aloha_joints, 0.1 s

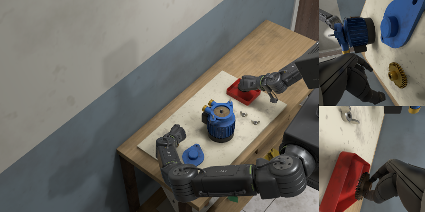R joints 59 73 -102 107 -19 -41 48, 510 -394 67, 50 -59 -64, 76 65 -1, 9, tips 13 23 104, 13 52 106, 5 38 52, -9 35 47, -18 35 42. L joints 70 27 -104 68 -19 22 22, 612 15 75, 70 -36 -61, 45 89 0, 36, tips 13 -5 105, 13 -72 105, 5 -36 62, -9 -34 56, -18 -33 50. Torso joints 802. Base. Camera -163 1045 1623, 43 -53 -73, -82 -58 -6
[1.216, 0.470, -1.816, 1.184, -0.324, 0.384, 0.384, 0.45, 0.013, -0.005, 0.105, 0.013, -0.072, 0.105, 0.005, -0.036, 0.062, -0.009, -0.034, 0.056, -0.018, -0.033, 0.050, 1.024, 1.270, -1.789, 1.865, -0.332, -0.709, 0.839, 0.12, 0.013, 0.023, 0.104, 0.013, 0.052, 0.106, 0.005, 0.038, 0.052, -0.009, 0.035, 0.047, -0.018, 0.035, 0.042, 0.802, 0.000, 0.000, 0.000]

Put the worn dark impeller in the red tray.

[1.199, 0.454, -1.803, 1.143, -0.327, 0.423, 0.364, 0.45, 0.013, -0.005, 0.105, 0.013, -0.072, 0.105, 0.005, -0.036, 0.062, -0.009, -0.034, 0.056, -0.018, -0.033, 0.050, 1.013, 1.258, -1.788, 1.852, -0.342, -0.719, 0.851, 0.00, 0.013, 0.037, 0.101, 0.016, 0.037, 0.100, 0.005, 0.038, 0.052, -0.009, 0.035, 0.047, -0.018, 0.035, 0.042, 0.802, 0.000, 0.000, 0.000]
